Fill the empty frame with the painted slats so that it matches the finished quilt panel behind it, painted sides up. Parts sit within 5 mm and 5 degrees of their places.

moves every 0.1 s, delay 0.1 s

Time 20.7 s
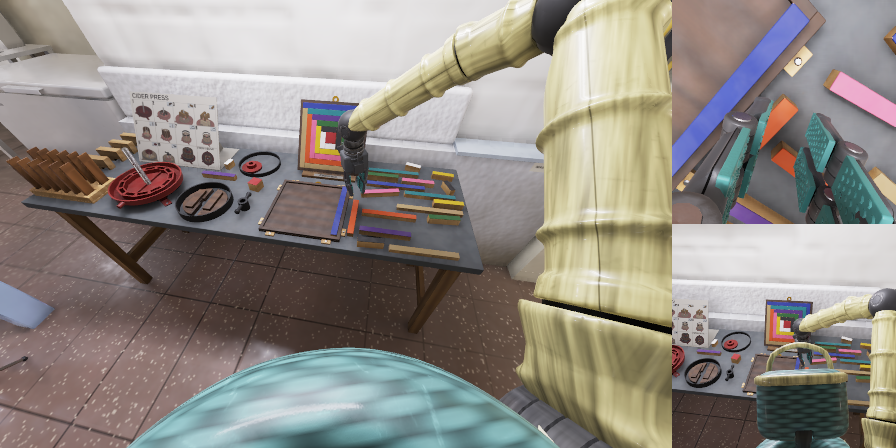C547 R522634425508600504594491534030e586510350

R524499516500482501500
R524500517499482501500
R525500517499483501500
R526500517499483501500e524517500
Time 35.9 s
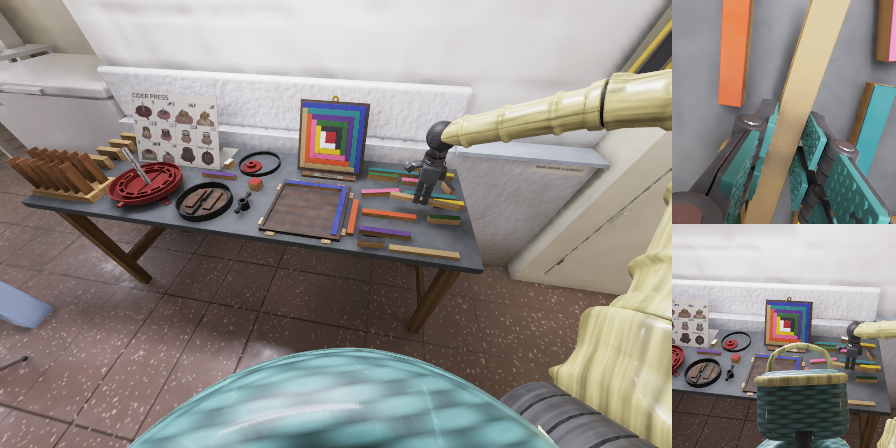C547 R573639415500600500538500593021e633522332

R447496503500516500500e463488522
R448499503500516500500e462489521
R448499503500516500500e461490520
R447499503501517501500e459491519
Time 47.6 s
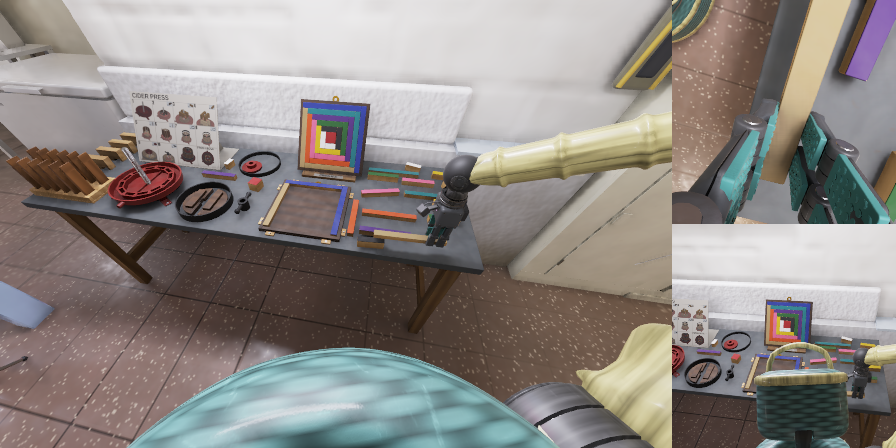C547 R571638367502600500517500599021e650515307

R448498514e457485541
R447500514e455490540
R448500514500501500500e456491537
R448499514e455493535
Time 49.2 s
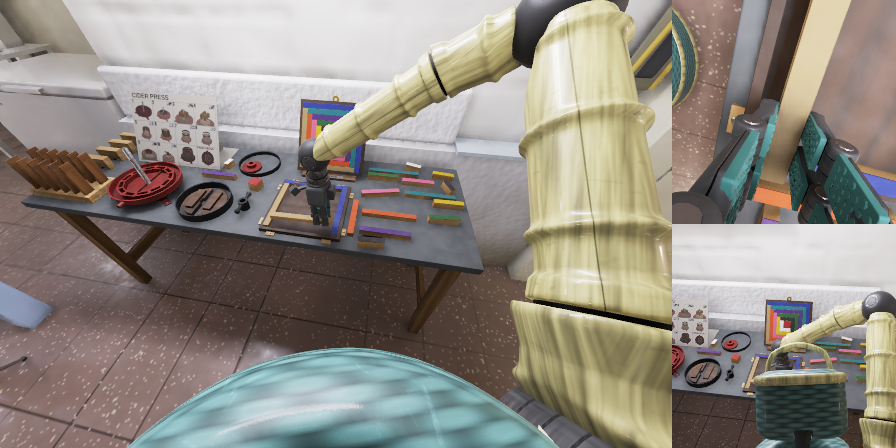C547 R488643390504600500519500598021e575513354

hold
R500499500
hold
hold
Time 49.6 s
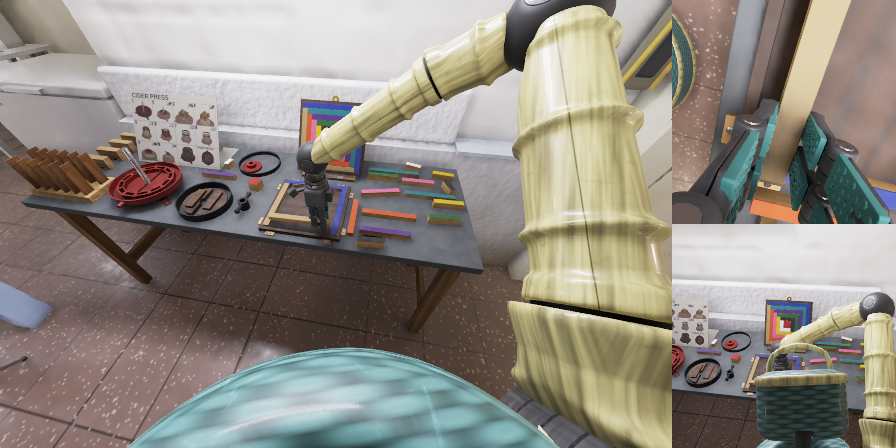C547 R488643390503600500519499598021e574513355

hold
R500505500
R500510500
R499509500
R498504501
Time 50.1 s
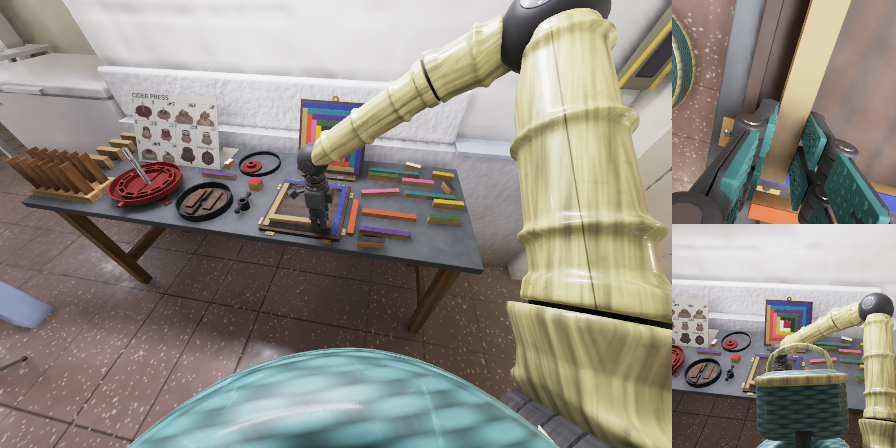C547 R488646390503600500519500598021e574514355

R499503500501500500500
R499506500501500501500
R501509500500500501500
R502511500500500501500
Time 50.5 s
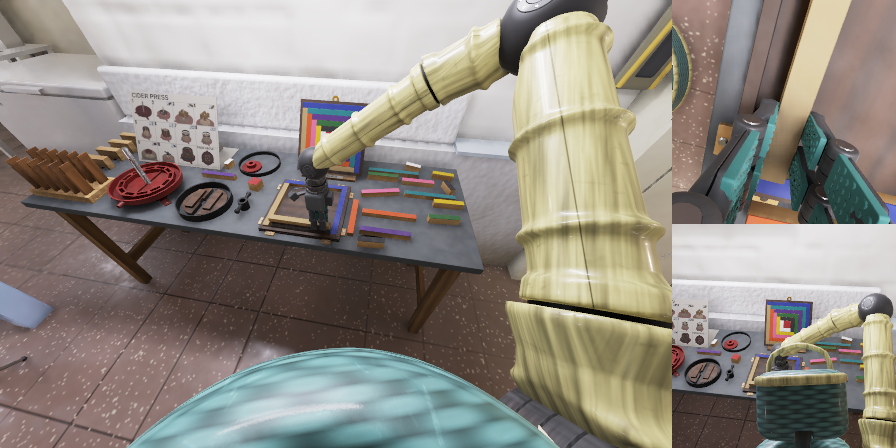C547 R487648390500600501519499598021e574516356

R501509500
R501505499500500498510
R500502499500500498504
R499501500498500499500e501506503
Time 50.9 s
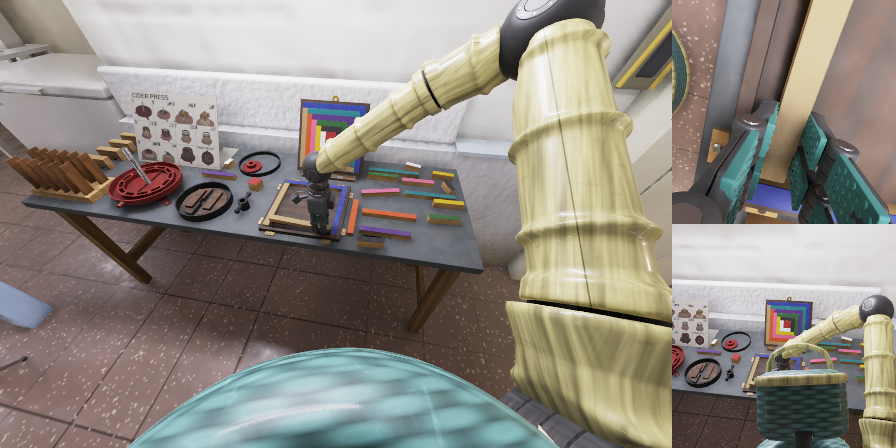C547 R488651390498600501519499598026e575517356

R500500502492500501500e512518507
R501499501487500502500
R499498494490500502500
R497499486
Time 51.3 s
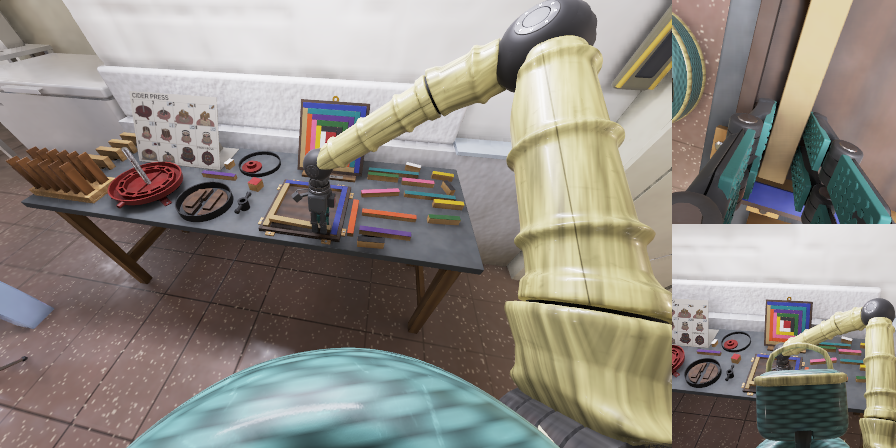C547 R488651390497599489519512598025e579524359

R497498487
R498499492
hold
hold
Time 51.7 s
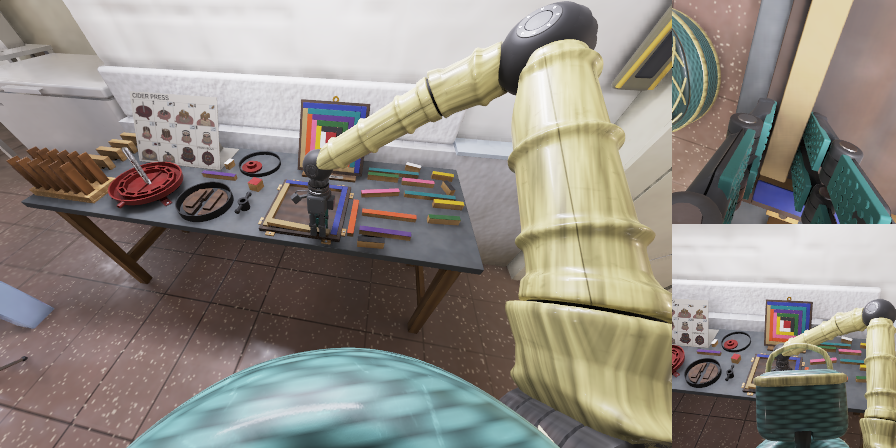C547 R487651386497599488518513597025e579522358

R500500499
hold
hold
R500499499504500501500e502496498
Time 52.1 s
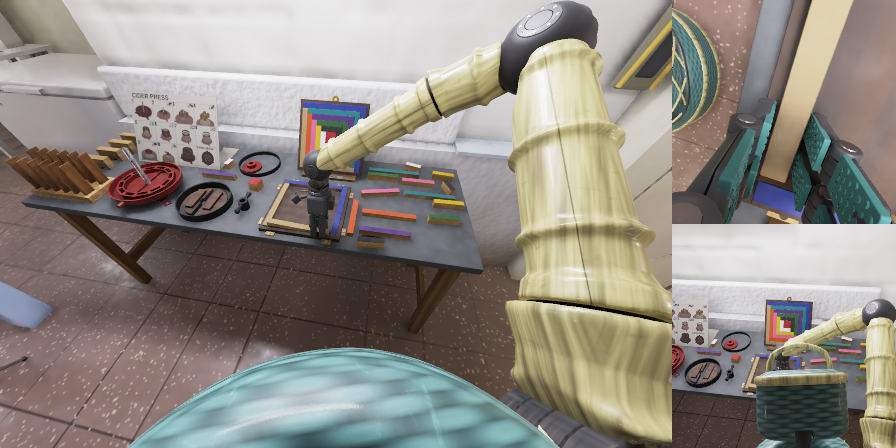C547 R487651386497599488518513597025e579523358

R500498499508500502500
R501497499509500503500
R501497500508501503500
R500498500505501501500
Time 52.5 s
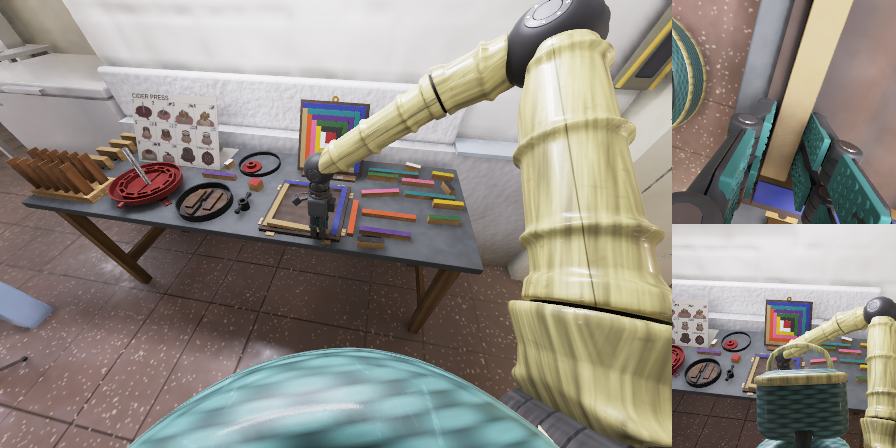C547 R487650386493600498518503598025e579517356

R500499499502500500500
R500500500
R500500500500500500491
hold
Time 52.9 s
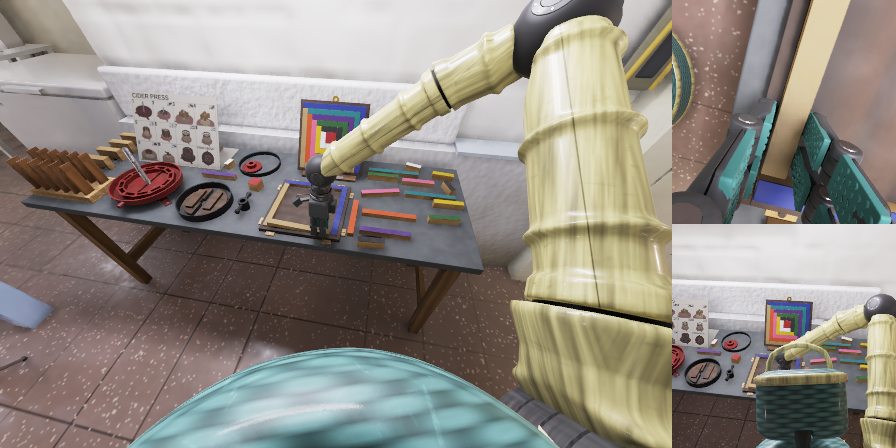C547 R487650386493600501519500598025e579516355

hold
hold
hold
R500500500500500500492
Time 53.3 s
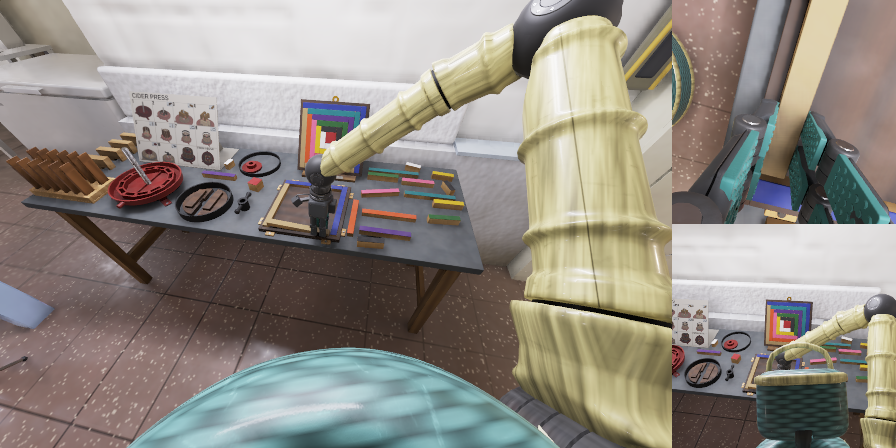C547 R487650386493600502519500598021e578516355

hold
R502499500
R505499500
hold
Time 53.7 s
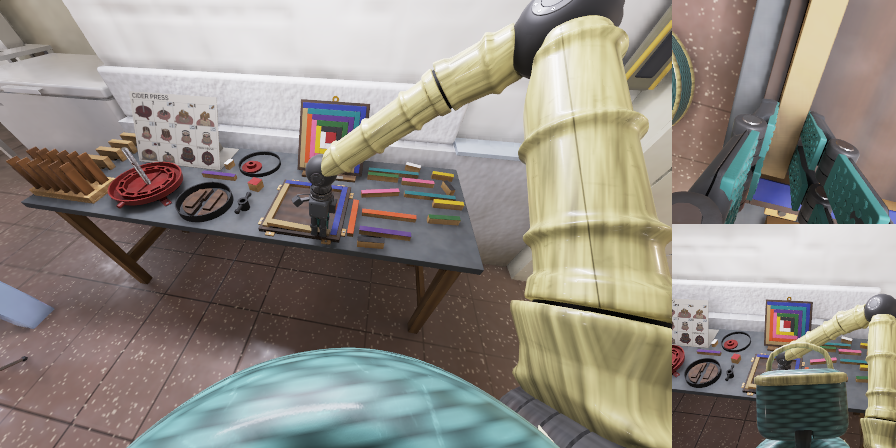C547 R488650386493600501519500598021e579515355

R502500500500500499500
R500501500500500497500
R500501500499500496500
R499501500499500496500
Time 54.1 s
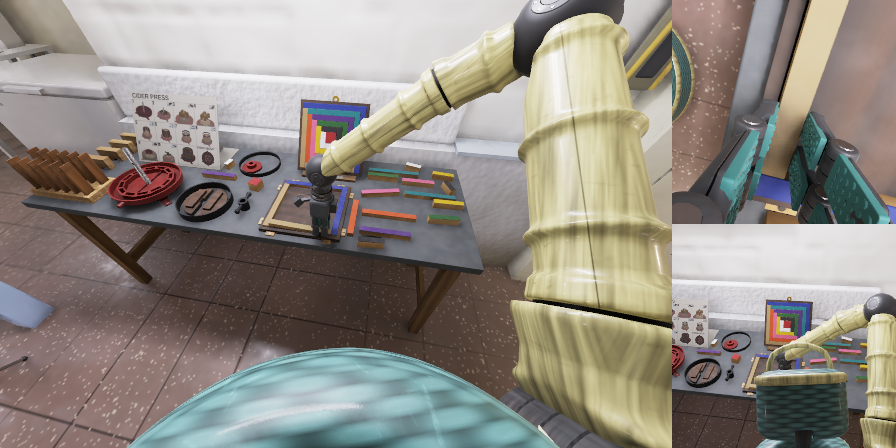C547 R489650386496600501518500598021e577515355

R498501499499500496500
R498501498
R498501497
hold
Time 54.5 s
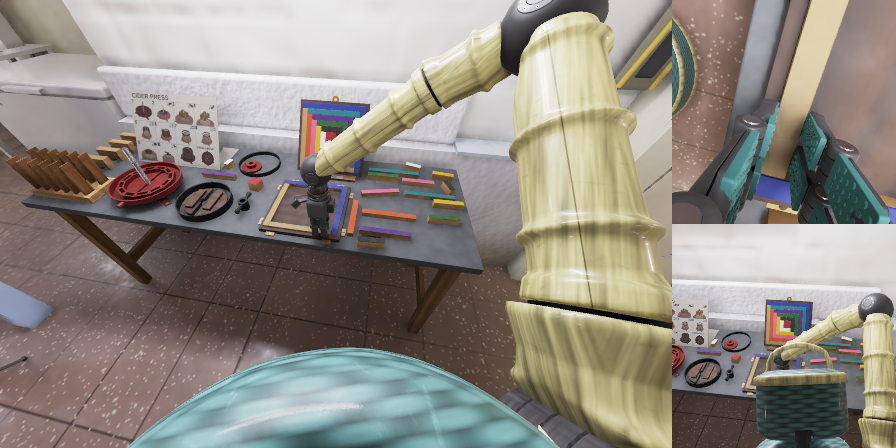C547 R488650385500600500518500598021e574515356

R500500498500500500500
hold
hold
R500500500500500500500
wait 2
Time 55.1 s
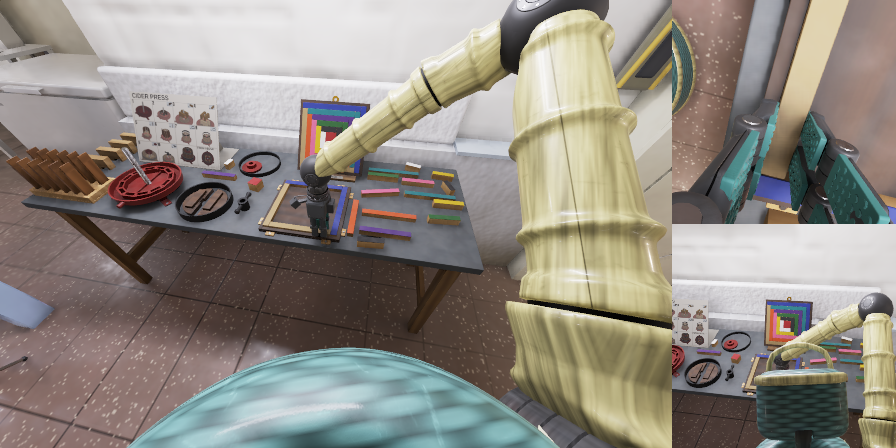C547 R488650386500600501518499598021e573514355

hold
R499500500500500500510
R499500500500500500509
hold
hold
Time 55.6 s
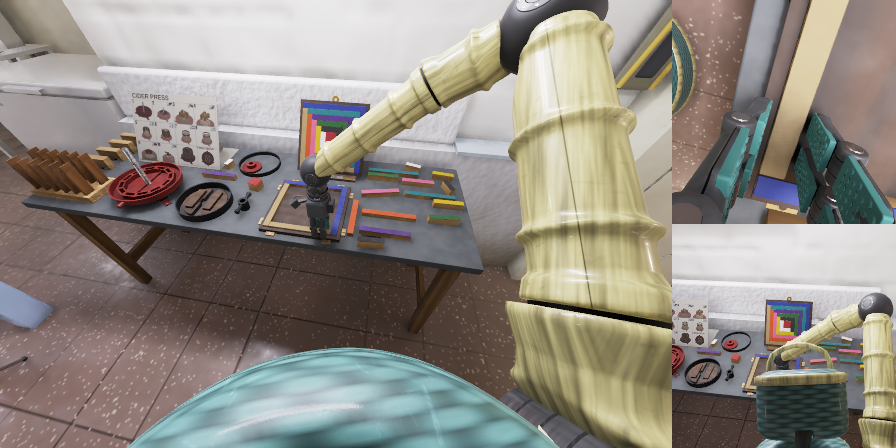C547 R488650385500600501518499598030e573514355

R500495499
R500485499
R500472499
R500459499e514483487
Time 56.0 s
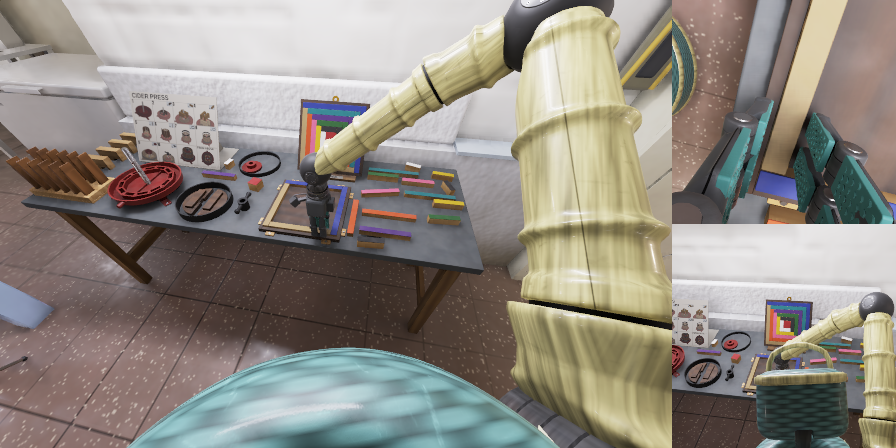C547 R488646385500600501518499598030e575511353

R499451499e517481485
R500449500
R500449501
R499449500e513482483
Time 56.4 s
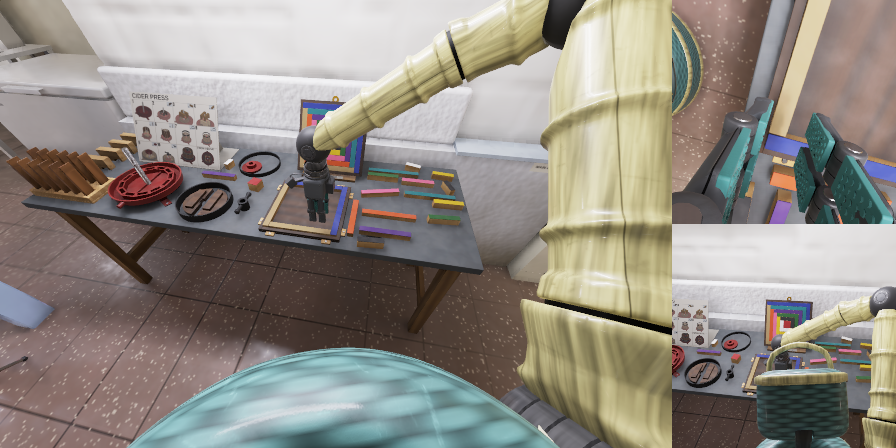C547 R488625385500600501518499598030e582501345

R500450500e513484484
R500450500e511484484
R499450500e509484484
R499449500e508484484
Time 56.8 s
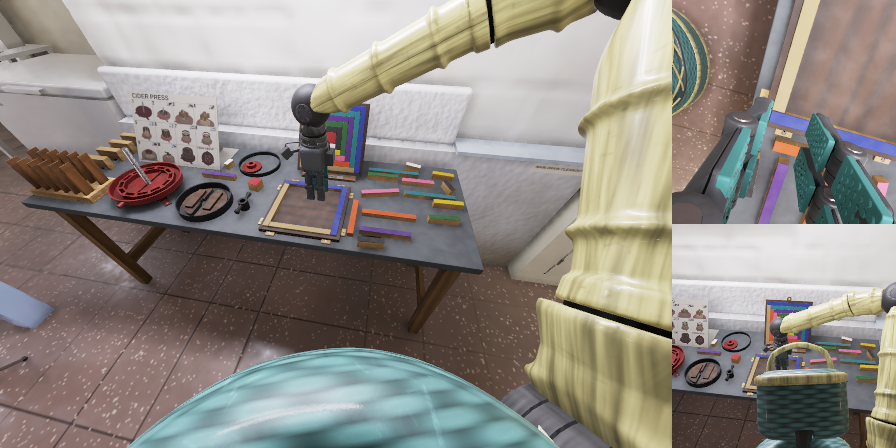C547 R488606385500600501518499598030e586496340

R500449501e507485484
R500449501e505486485
R499450500e504486485
R499451500e502486486
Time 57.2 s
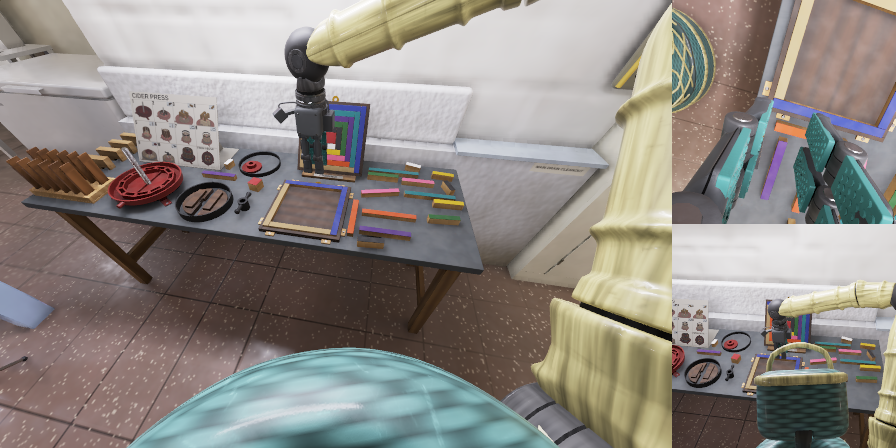C547 R488580385500600501518499598030e590487331

R500457500e501489488
R500467500e500492491
R500480500
R499491501
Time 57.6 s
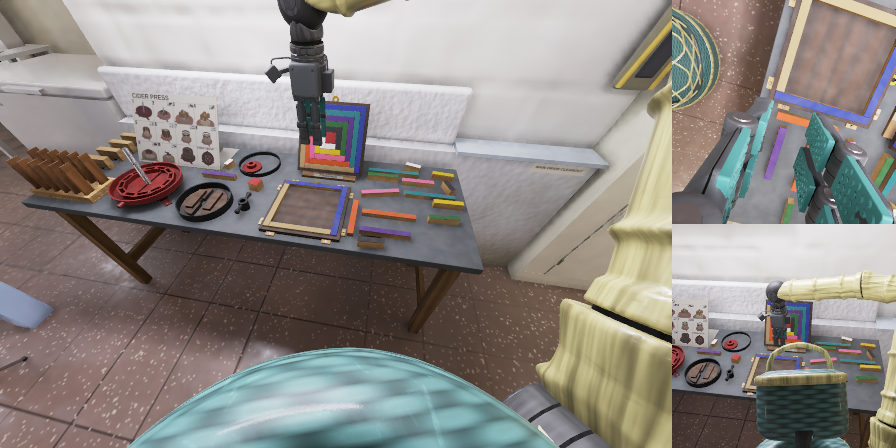C547 R488563385500600501518499598030e591483327

hold
hold
hold
hold
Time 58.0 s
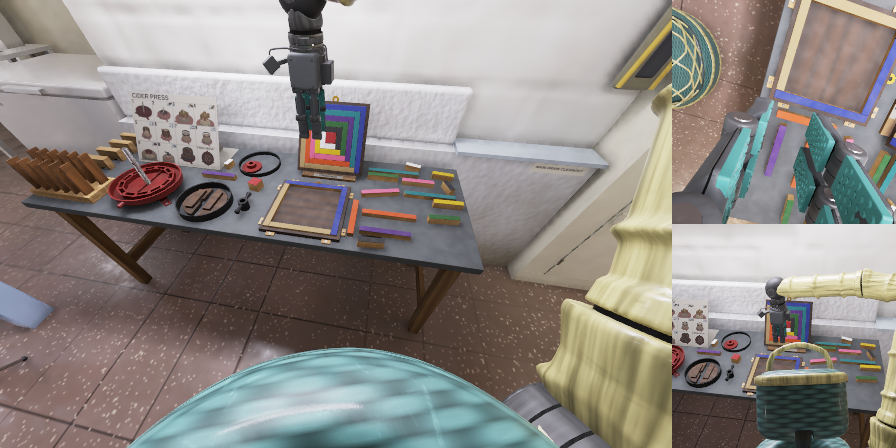C547 R488562385500600501518499598030e590483327

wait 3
B500500502
B500500508
B500500518
B500500530
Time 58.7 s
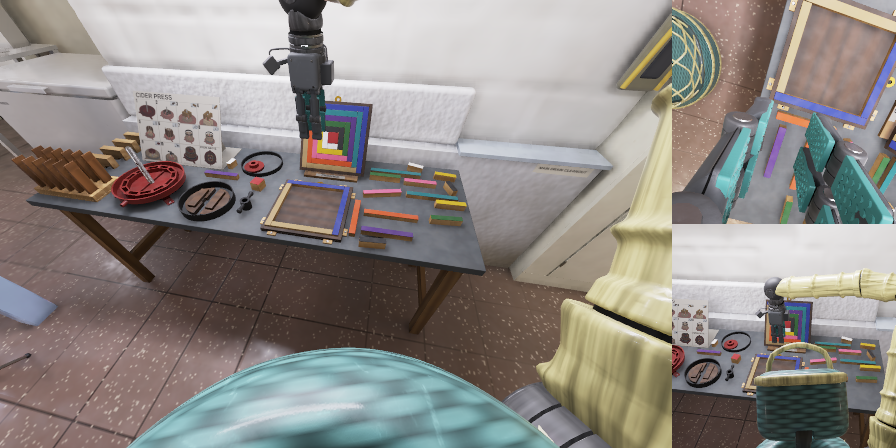C547 R488562385500600501518499598030e590483327

R497500500 B500500541
B500500550
R498500499 B500500558
R499500499 B500500565
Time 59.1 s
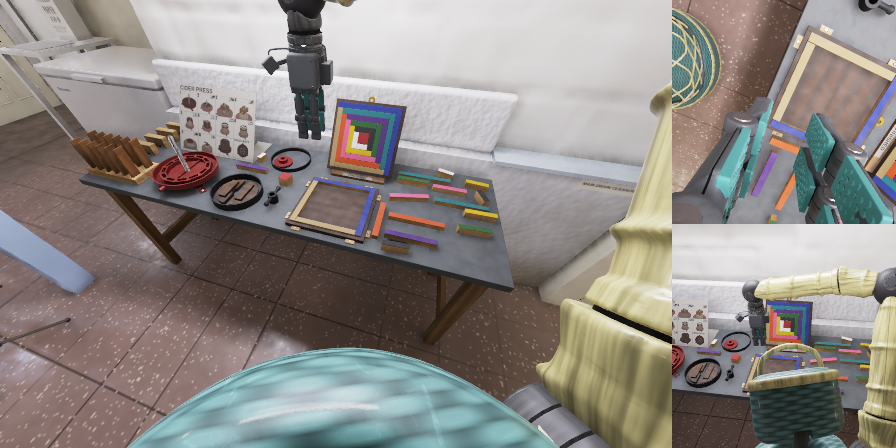C547 R487562385500600501518499598030e590483327

B500500571
R498500500 B500500575
B500500578
B500500578
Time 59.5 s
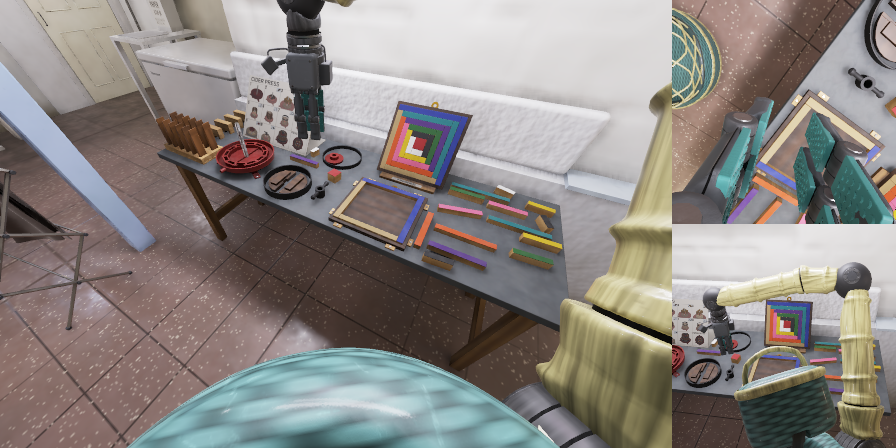C547 R487562385500600501518499598030e590483327

B500500578
B500500575
B500500571
B500500567
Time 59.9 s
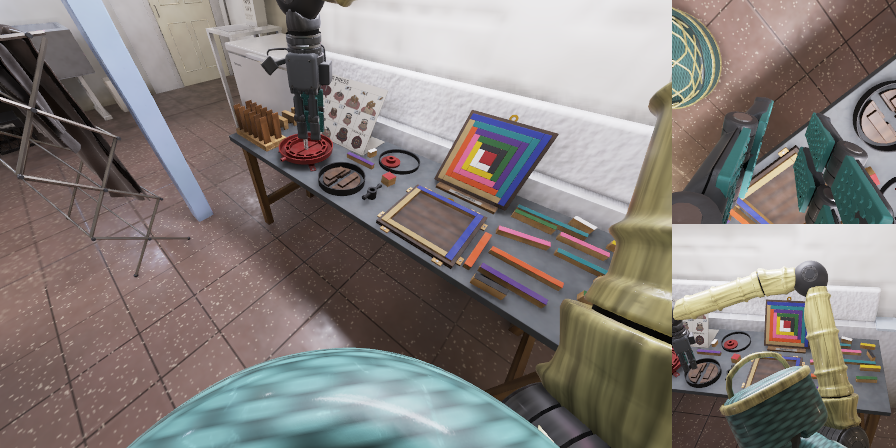C547 R487562385500600501518499598030e593483324

B500500559
B500500551
R501500499 B500500542
R502500500 B500500531
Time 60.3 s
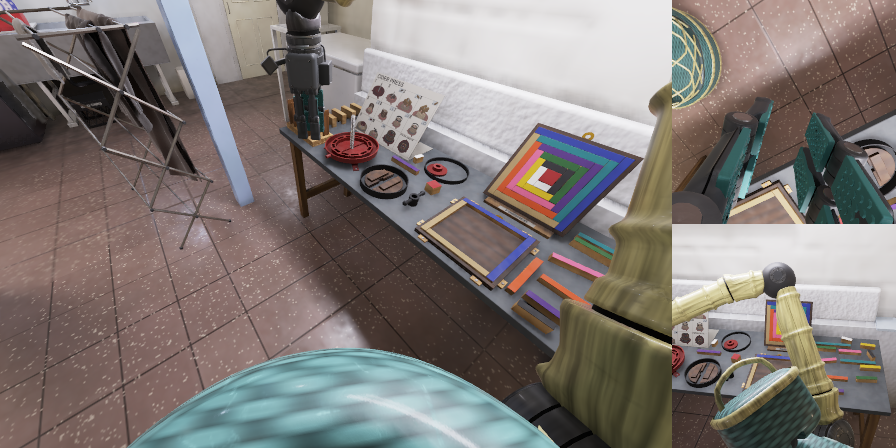C547 R487563385500600501518499598030e590483327

B500500520
B500500509
R501499499 B504500502
B512500500
